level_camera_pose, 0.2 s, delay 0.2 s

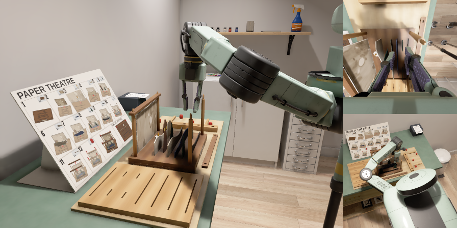R 68 254 875, -3 100 0, 96 3 -28, 24. Base. Camera 1229, 0 31 95, 100 0 0
R517564469497600500596503472024 B500500500

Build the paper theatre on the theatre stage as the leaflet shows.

R533580461497600500596503471024
